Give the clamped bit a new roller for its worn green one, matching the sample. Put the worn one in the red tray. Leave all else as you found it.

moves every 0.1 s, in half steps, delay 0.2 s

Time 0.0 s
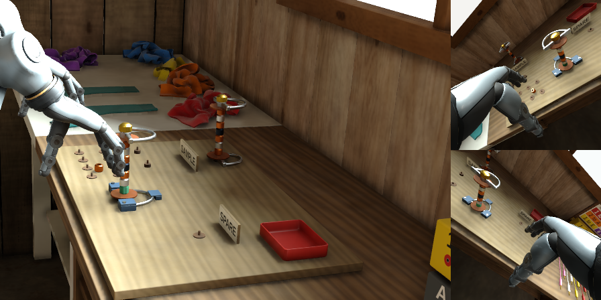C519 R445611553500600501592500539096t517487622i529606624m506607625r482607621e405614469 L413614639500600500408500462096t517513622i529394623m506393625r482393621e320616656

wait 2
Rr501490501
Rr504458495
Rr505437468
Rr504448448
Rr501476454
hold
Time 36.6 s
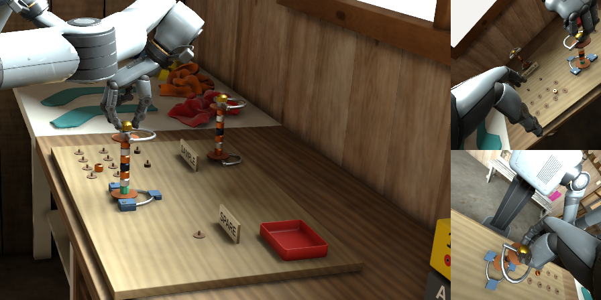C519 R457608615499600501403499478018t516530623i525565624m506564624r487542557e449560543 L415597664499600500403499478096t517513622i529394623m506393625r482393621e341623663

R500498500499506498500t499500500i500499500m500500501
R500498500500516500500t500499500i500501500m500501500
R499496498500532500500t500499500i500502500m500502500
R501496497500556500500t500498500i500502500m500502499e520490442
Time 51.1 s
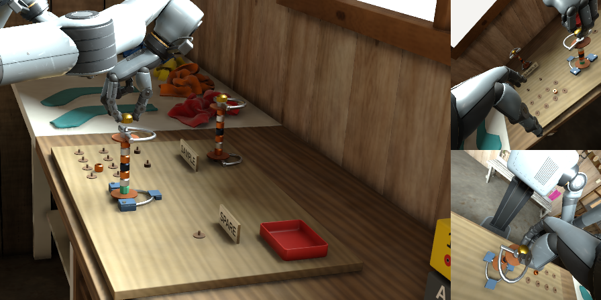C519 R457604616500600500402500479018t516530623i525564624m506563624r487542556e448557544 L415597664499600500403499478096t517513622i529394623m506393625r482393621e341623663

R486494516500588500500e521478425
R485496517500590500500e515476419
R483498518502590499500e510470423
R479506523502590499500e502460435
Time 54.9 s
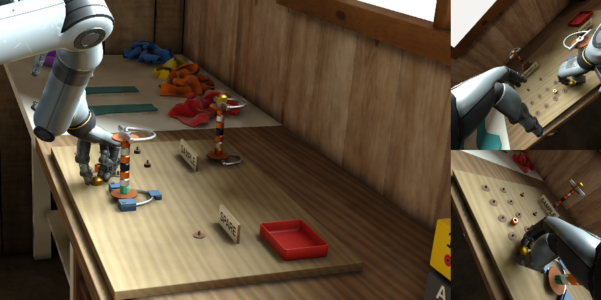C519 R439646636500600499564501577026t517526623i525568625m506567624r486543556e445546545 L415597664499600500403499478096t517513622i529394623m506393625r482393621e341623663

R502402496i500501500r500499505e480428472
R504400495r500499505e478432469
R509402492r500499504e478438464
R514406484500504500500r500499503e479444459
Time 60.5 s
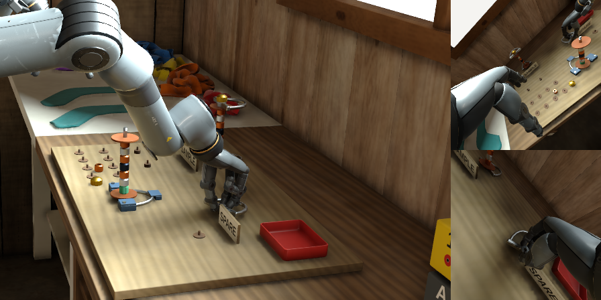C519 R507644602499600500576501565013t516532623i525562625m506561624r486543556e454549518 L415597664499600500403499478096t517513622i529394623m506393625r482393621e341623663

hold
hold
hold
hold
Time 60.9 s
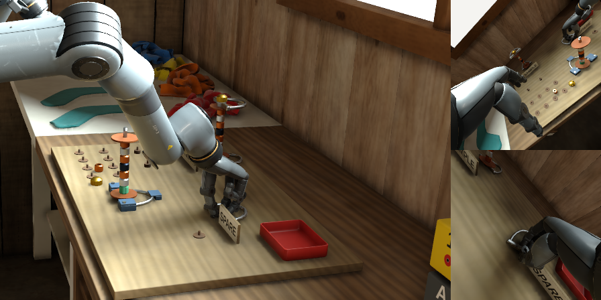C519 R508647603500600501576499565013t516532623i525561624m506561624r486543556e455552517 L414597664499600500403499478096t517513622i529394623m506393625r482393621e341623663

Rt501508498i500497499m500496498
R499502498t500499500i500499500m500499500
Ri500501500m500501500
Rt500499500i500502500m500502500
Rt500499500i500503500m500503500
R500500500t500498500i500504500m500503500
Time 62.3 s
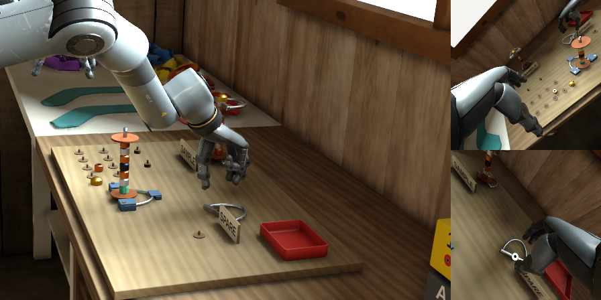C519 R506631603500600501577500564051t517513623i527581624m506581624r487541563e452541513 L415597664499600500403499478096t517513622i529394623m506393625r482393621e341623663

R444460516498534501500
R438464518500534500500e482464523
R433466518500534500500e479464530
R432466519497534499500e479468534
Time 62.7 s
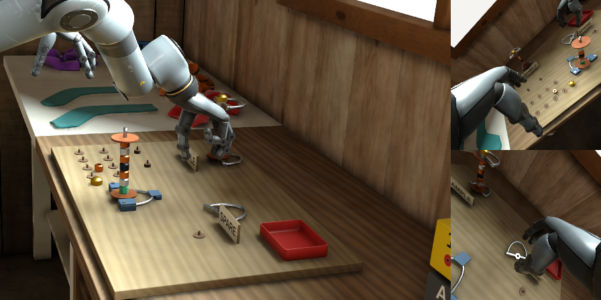C519 R495617606500600500589500546053t517512623i527581624m506581624r487540566e448533513 L415597664499600500403499478096t517513622i529394623m506393625r482393621e341623663

R432468519498534501500e478470537
R432470519498534501500
R433468521498534501500
R433468521500532500500
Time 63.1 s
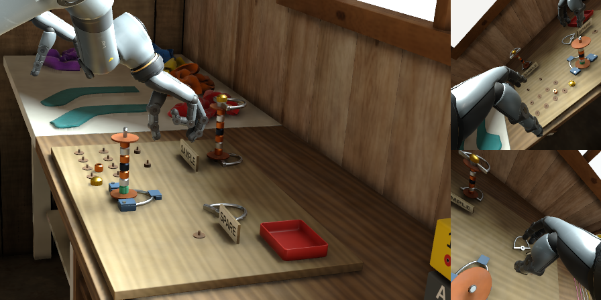C519 R482611609500600500597500525053t517512623i527581624m506581624r487540566e444525520 L415597664499600500403499478096t517513622i529394623m506393625r482393621e341623663

R438474518500532500500
R441486516498532501500
R452514514498526501500e480496548
R464542511498516501500
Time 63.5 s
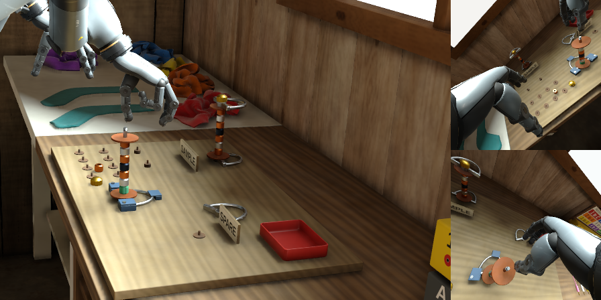C519 R465604614500600501600500497053t517512623i527581624m506581624r487540566e439521529 L415597664499600500403499478096t517513622i529394623m506393625r482393621e341623663

R480550506500508500500
R494544501500502500500
R499526498
hold
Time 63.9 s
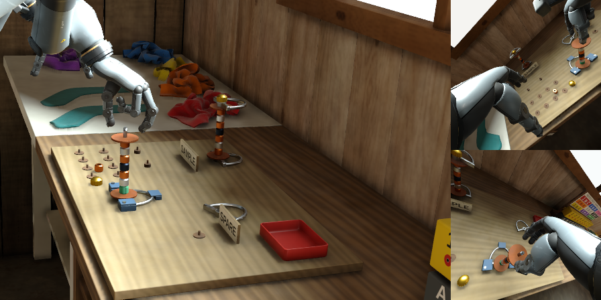C519 R457610616500600500598500483053t517512623i527581624m506581624r487540566e436522537 L415597664499600500403499478096t517513622i529394623m506393625r482393621e341623663

hold
hold
Rt500503500i500497500m500497500
Rt500505500i500495500m500495500
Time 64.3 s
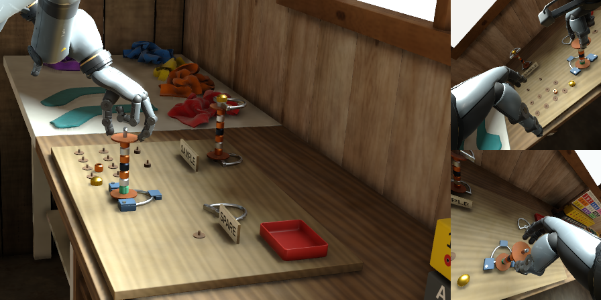C519 R457613616500600500598500483053t517512623i527581624m506581624r487540566e437524539 L415597664499600500403499478096t517513622i529394623m506393625r482393621e341623663

hold
Rt500505500i500495500m500495500
Ri500496500m500495500
Rt500503500i500496500m500495500
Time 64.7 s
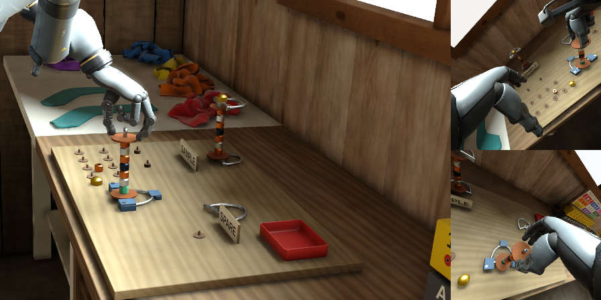C519 R457613616500600500599500483046t517515623i526578624m506578624r487540566e437524538 L415597664499600500403499478096t517513622i529394623m506393625r482393621e341623663

Rt500503500i500496500m500495500
Rt500499500i500496500m500501500
Ri500496501m500501500
Ri500496500
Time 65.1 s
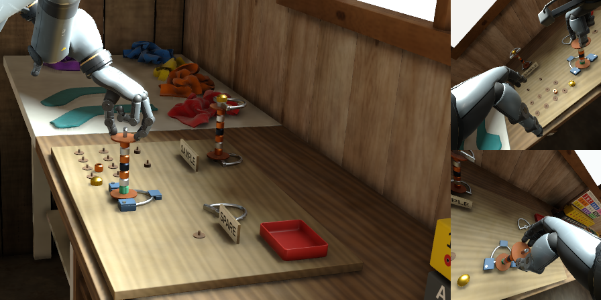C519 R457613616500600500598500483038t517519623i526572624m506573625r487540566e437523538 L415597664499600500403499478096t517513622i529394623m506393625r482393621e341623663

Ri500495500
Rt500501501i500499500m500499500
Rt500506500i500497499m500497499
Rt501511499i500495499m500495499r500500497
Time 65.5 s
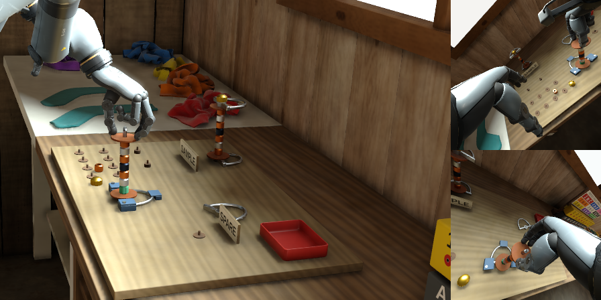C519 R457613616500600500598500483037t517518623i526569625m506574625r487540566e437523538 L415597664499600500403499478096t517513622i529394623m506393625r482393621e341623663

Rt501514497i499493498m500494498
Rr500500497
Rr500500497
Rt501511498i499494498m500495498r500500497
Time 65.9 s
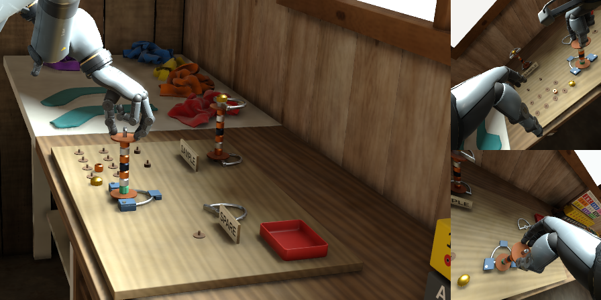C519 R457613616500600500599500483036t517519624i526569625m506573625r487541564e437523538 L415597664499600500403499478096t517513622i529394623m506393625r482393621e341623663

Rt501513498i499493498m500494498r500500497
R500500500t501511499m500495499r500500497
R500490500t501509499i500494499m500496499
R500480500r500501498
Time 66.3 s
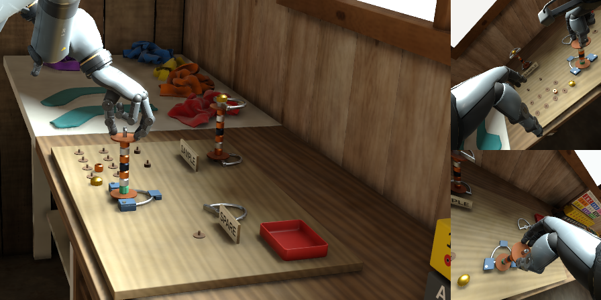C519 R457613616500600500599500483036t517519624i526569624m506573624r487541560e437523538 L415597664499600500403499478096t517513622i529394623m506393625r482393621e341623663

R500464500r500501498
R499454494
R491454468e490468461
R484462437r500501499e489462438
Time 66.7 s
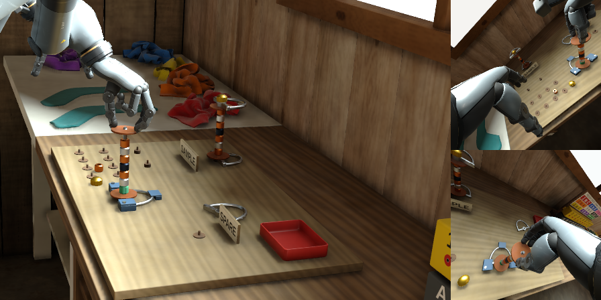C519 R457607616500600500599500483036t517519624i526569625m506573624r487541557e437522537 L415597664499600500403499478096t517513622i529394623m506393625r482393621e341623663

R477484418
R476510413t501511498m500495499
R481544429t501512498i499493499
R486572452t501513497i499493498m500494498
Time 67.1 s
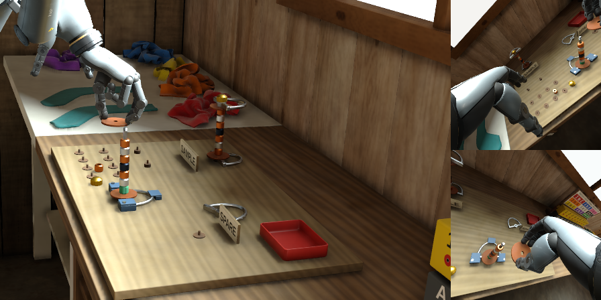C519 R453602602500600501599500483036t517519624i526569625m506573624r486542556e435515525 L414597664499600500403499478096t517513622i529394623m506393625r482393621e341623663

R491590470t501511498i499494499m500495499e518524514
R493596481t501509499i500495499m500496499e519532530
R494596487e523540537
R496596490e526548541
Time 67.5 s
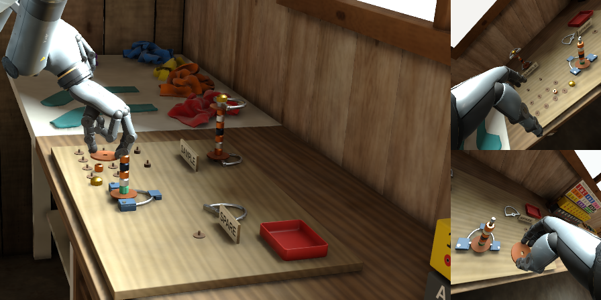C519 R451615593500600500598500483036t516519624i525569625m506573625r486542556e438518521 L415597664499600500403499478096t517513622i529394623m506393625r482393621e341623663

R499594494t501510498e524552542
R498588497t501511498i500494498m500495498e522554538
R497570499t501513497i499493498m500494498e516544530
R500546500e508530521
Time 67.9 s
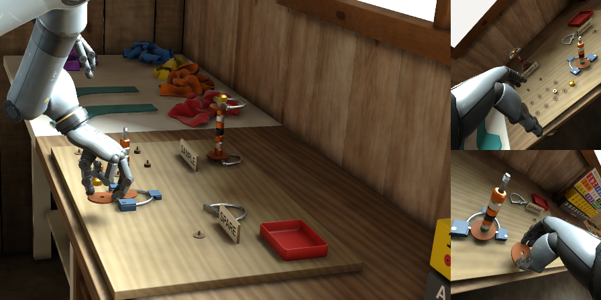C519 R451639591500600500598500483036t516519624i525569625m506573625r486542556e443528530 L415597664499600500403499478096t517513622i529394623m506393625r482393621e341623663

R500520500t501511498i500494499m500495499
R499504498t501509499i500495499m500496499
R499502498t502511499i500495499
Rt502512498i500494498m500495498
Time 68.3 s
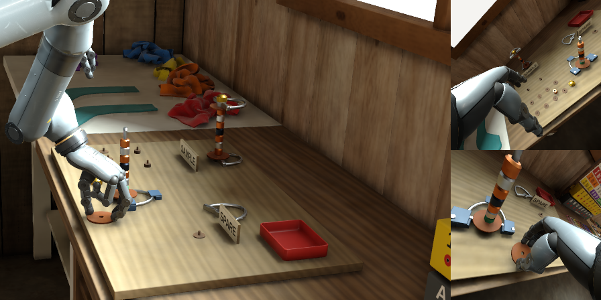C519 R451647591500600500599500483036t516518623i525568625m506573625r486542556e445535535 L415597664499600500403499478096t517513622i529394623m506393625r482393621e341623663

Rt502514497i499493498m500494498
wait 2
R500500500t501512498i500495499m500496499r500500501
R500498500t501503500i500504501m500503500r500499504
Rt501494500i501513500m500510500r500499505
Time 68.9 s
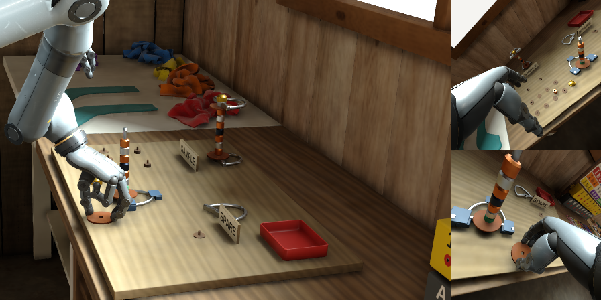C519 R451647591501600500599500483036t516518624i525568624m506572624r486542556e445535535 L415597664499600500403499478096t517513622i529394623m506393625r482393621e341623663

R502496499t500490500i501516500m500512500r500497507
R500482500t500489500i501514499r500498507
R500466500i501506500r500499505
R500462500
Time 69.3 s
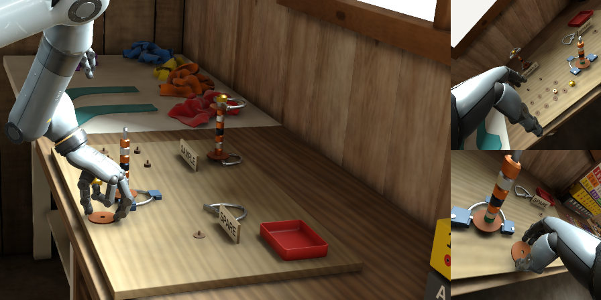C519 R451647591500600500599500483049t517515624i526579625m506581624r487541562e445535534 L415597664499600500403499478096t517513622i529394623m506393625r482393621e341623663

R499466498r500501501
R500478500
hold
hold
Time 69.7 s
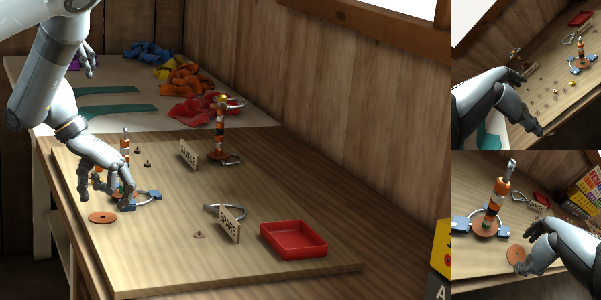C519 R450639591500600500599500483060t517508623i527585625m506585624r487540567e444530531 L415597664499600500403499478096t517513622i529394623m506393625r482393621e341623663

hold
hold
Rt500498501i500503501m500495499
Rt500492501i501509501m500479490
Rt500485500i501515500m500466473
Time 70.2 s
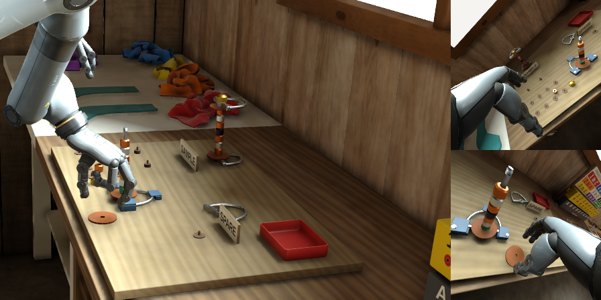C519 R451638591500600500598500483061t517508623i527585625m506585624r487540567e444530530 L415597664499600500403499478096t517513622i529394623m506393625r482393621e341623663

Rt500483498i501516498m500467458
Rt500487497m500480466
Rm500493482
Rm500498493
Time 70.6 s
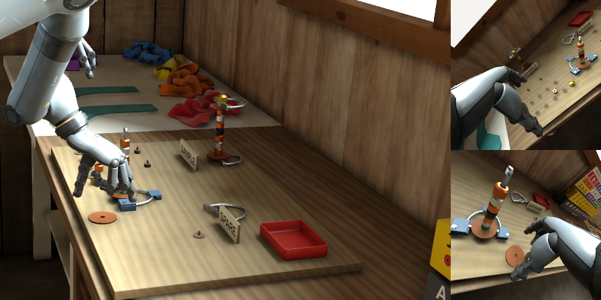C519 R451638591500600500598500483067t517492623i529603624m506547589r487540567e444530530 L415597664499600500403499478096t517513622i529394623m506393625r482393621e341623663

Rm500500495
R500498500t501509502i500498501m500500496
R504490507506494501500t500515502i499492501
R510478515509486504500t500517501i499489501
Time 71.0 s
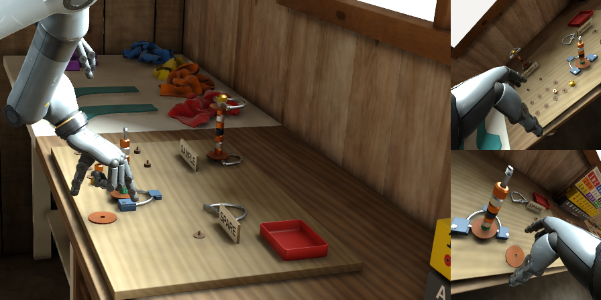C519 R451638591500600500598500483071t516487622i529605624m506544577r487540567e444530530 L415597664499600500403499478096t517513622i529394623m506393625r482393621e341623663

R513472520512482504500t500513500i499488500
R514470522514482503500t500512500i499489500e498484463
R514468522514482503500t500513500i499488500e498486463
R514468522514480503500t500516500i499488500e501490460
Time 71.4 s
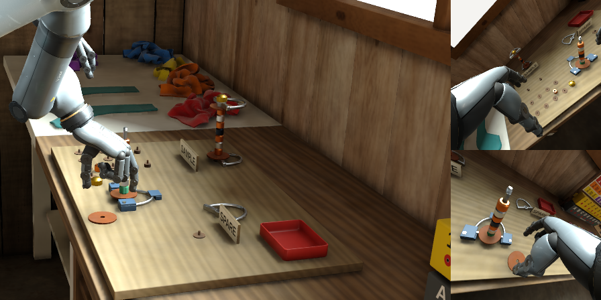C519 R452634595497600507600503493045t517506623i528592625m506544575r487540567e444528525 L415597664499600500403499478096t517513622i529394623m506393625r482393621e341623663

R515468524515480505500t500512500i499488500e501494460
R517470523515482505500i499488500
R516470521514482503500t500496500i500498500
R514470522514482503500t500502499i499494499m500500498r500500498
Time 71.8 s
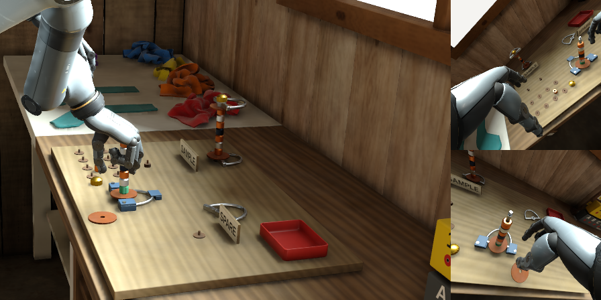C519 R455627600493598517599506508022t517522624i526577625m506544575r487540567e444526517 L415597664499600500403499478096t517513622i529394623m506393625r482393621e341623663

R515468524515480505500t500501500i500496500m500500499r500500499
R515470524515480505500t500502500i500496500
R513472520512484504500t500506499i499493499m500500499r500500499
R511478517511488503500t500499500i500499500m500500501r500500501
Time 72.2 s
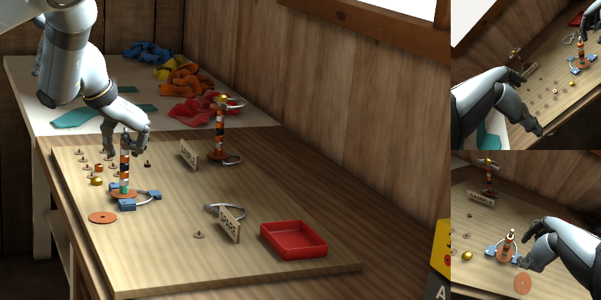C519 R458620605487596525597507523018t517523623i526570625m506544574r487540566e445526510 L415597664499600500403499478096t517513622i529394623m506393625r482393621e341623663

R506486510507492500500t500504499i499495499m500500499r500499500
Rt500499501i500502501m500500501r500500501
hold
Rt500498501
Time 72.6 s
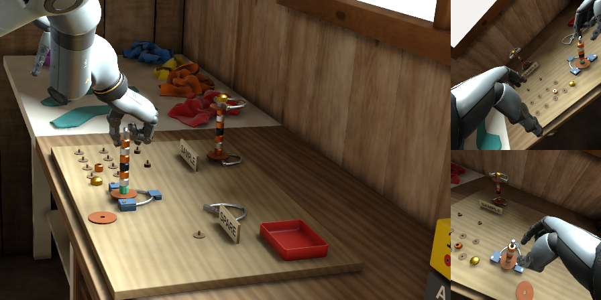C519 R460616608483594530595507531013t517525623i525566624m506544574r487540566e445527506 L415597664499600500403499478096t517513622i529394623m506393625r482393621e341623663

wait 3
R493504516t500506500i499494500
R489508528e502500534
R489510528t500506500i499493500
R489508521t500505500i499493500
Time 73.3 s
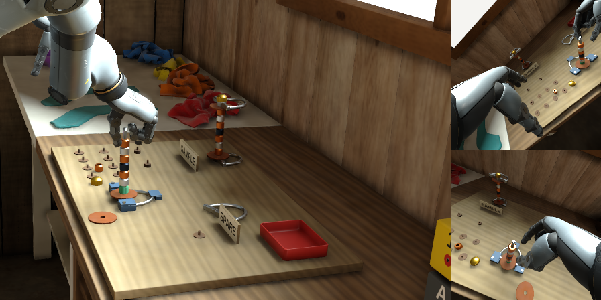C519 R460616610483594530595507531014t517525624i525567625m506544575r487540566e445527507 L415597664499600500403499478096t517513622i529394623m506393625r482393621e341623663

R492504510t500505500i500493500
Rt501503499i500496498
Rt502507498i500492497m500500498r500500498
Rt502510497i499490496m500500497r500500497
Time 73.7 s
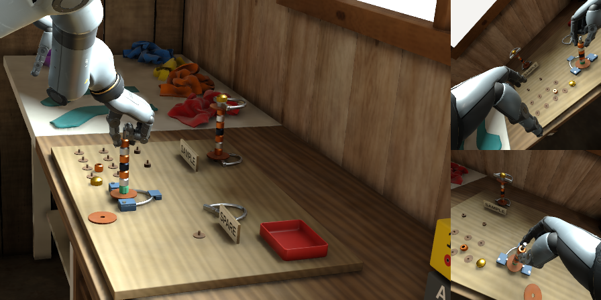C519 R458618614483594530595507531006t516530624i525561626m506544575r487540566e446527512 L415597664499600500403499478096t517513622i529394623m506393625r482393621e341623663

Rt501506498i499493497
Rt501504499i499495498m500500497r500500497
Rt502504499m500500497r500500497
Rm500500497
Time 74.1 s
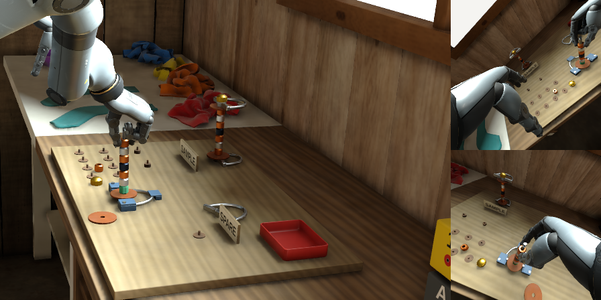C519 R458618614483594530595507531005t516531624i525560625m506544572r487540564e446528512 L415597664499600500403499478096t517513622i529394623m506393625r482393621e341623663

R500496500m500500497r500501498
R501492502
R500478500
R500462500
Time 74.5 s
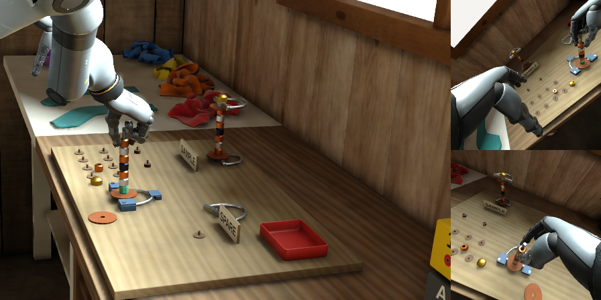C519 R458618614483594530595507531006t516530624i525561625m506544569r487540561e446527512 L415597664499600500403499478096t517513622i529394623m506393625r482393621e341623663

R500440500e475462487
R505430497t501506499e469458481
R529460479498500501500i499493498r500500499e484480470
R557502459t501508498i499492498m500501499r500501498e502510461
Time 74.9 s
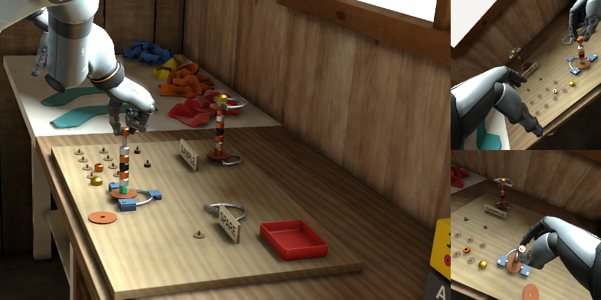C519 R458610614483594530595507531006t517530624i525561625m506544567r487541560e443523510 L415597664499600500403499478096t517513622i529394623m506393625r482393621e341623663

R571536451t502507498i500493498m500501498e514528463
R567556453t502505499i500495499m500500499e521536470
R550574464r500500501e527544483
R535586473m500500501e531554493
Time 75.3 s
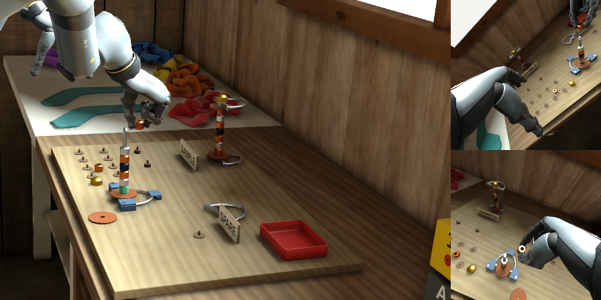C519 R468608607483594529595508531006t516531624i525560625m506545566r487542559e442523503 L414597664499600500403499478096t517513622i529394623m506393625r482393621e341623663

R523594483i499494498m500500501r500499501e533562500
R514598489e533568503
R509596492t501506498e529572505
R504590495t501508498i499493497m500500499e526572507
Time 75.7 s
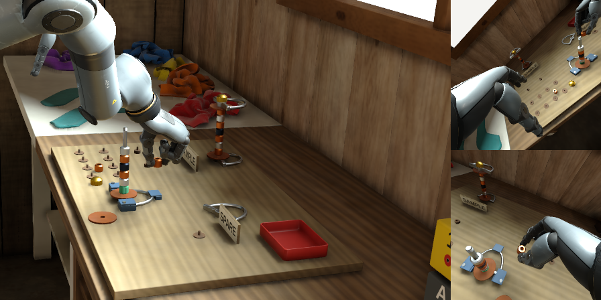C519 R477626601483594529595508531006t517530624i525561626m506544567r487542559e448534501 L415597664499600500403499478096t517513622i529394623m506393625r482393621e341623663

R501570497t501506498i499494498e518556503
R497548499t502507498i500493497r500501499e511542507
R498522501t502506499i500494498m500500499e505520504
R500506500t502505499i500495498m500500501e501506502
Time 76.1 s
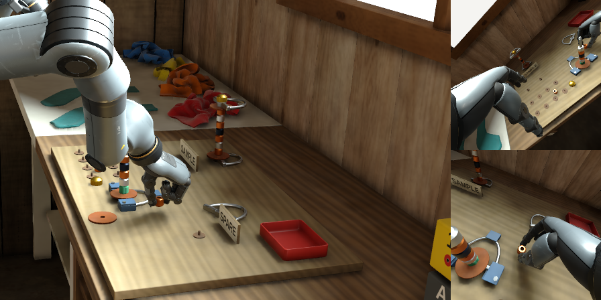C519 R478645600483594529595508531006t516530623i525560625m506544566r487541559e454548503 L415597664499600500403499478096t517513622i529394623m506393625r482393621e341623663

Ri500496499r500500501
Rt501506499i499495499r500499501
Rt501507498i499494498
Rt501508498i499493498m500500499r500500499
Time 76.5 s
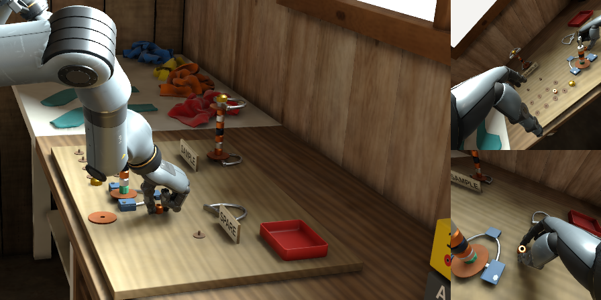C519 R478647600483594529595507531006t517530623i525560625m506544566r487542559e454551503 L415597664499600500403499478096t517513622i529394623m506393625r482393621e341623663

Rt502509498i499492498m500500498r500501498
Rt502510497i499491497m500500497
Rt501508498i499493498m500500499
R500500500t501503499i500498499m500500501r500500501
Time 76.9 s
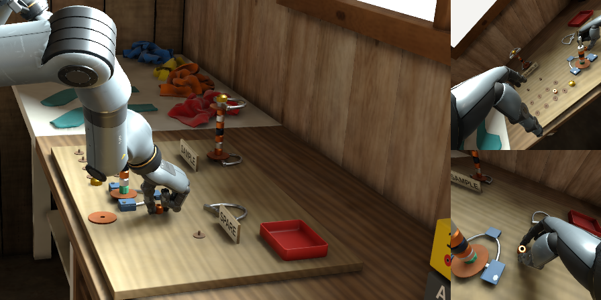C519 R478647600483594530595507531006t517530623i525560625m506544566r487542559e454551503 L415597664499600500403499478096t517513622i529394623m506393625r482393621e341623663

R500498500t500499500i500501500m500500502r500499501
Rt500498500i500502500
Rt500498500i500502500
Rt500498500i500502500
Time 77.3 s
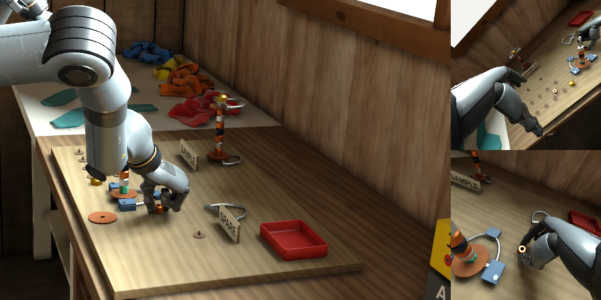C519 R478647600483594529595508531007t516529623i525561625m506544566r487542559e454551503 L415597664499600500403499478096t517513622i529394623m506393625r482393621e341623663

R500496500t501495500i501506500m500500501r500500501
R498480501t501496500m500499505r500499504
R492460505m500500506r500499505
R475440513i500502500m500500506r500499505e488454503
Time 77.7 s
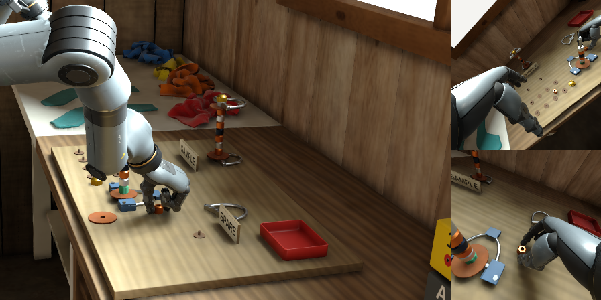C519 R478647600483594529595508531010t516527623i525563625m506544566r487542559e454550503 L415597664499600500403499478096t517513622i529394623m506393625r482393621e341623663

R456428520r500500504e484444508
R444424528m500500502r500500503e481444512
R441426530e480446513
R446440534m500500501e483456522
